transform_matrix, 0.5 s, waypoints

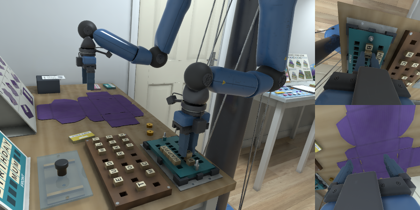R 475 -283 111, 0 0 -100, 0 -100 0, 94. L 293 226 35, 0 0 -100, 100 2 0, 19. Base. Camera 663 676 369, -47 -82 -33, -88 46 9
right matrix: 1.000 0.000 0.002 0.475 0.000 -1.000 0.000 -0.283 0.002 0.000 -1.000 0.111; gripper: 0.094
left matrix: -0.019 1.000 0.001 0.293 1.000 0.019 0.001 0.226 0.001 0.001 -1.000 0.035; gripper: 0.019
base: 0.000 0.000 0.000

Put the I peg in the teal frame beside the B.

left matrix: -0.019 1.000 0.000 0.293 1.000 0.019 0.001 0.226 0.001 0.000 -1.000 0.018; gripper: 0.034
